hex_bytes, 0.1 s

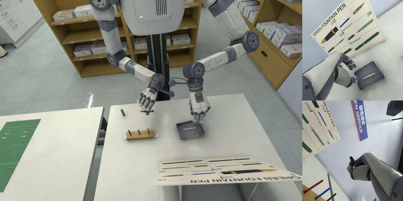R -109 587 411, -56 44 -70, 13 -79 -60, 0, tips 35 65 103, 21 42 64, 6 40 64, -10 38 59, -22 37 55. L 138 625 403, -1 100 0, -20 0 98, 25, tips 15 -27 125, 24 -67 125, 6 -67 126, -10 -41 65, -22 -40 58. Base. Camera 755, -9 76 64, 99 11 0

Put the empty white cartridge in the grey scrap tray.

800800800800800800FFF800800800800800800800800800800800800800800800800800800800800800BC1800800800800800800800800800800800800800800800800800800
